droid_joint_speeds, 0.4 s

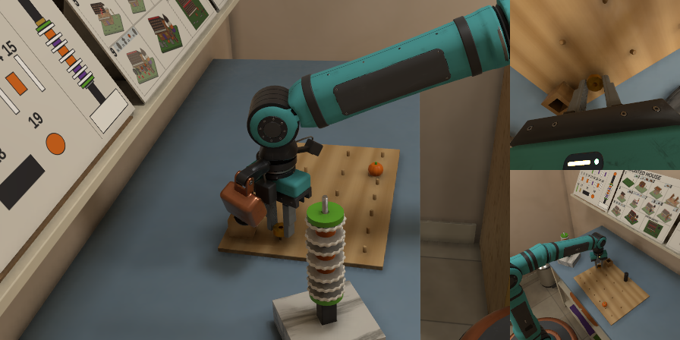R joints -8 0 111 0 70 -55, 630 74 861, 0 0 -100, -89 45 0, 28. Camera 423 1002 1564, 22 -83 -52, -97 -22 -7

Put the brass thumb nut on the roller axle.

[-0.19, -0.11, -0.25, 0.00, 0.35, -0.40, 0.99]
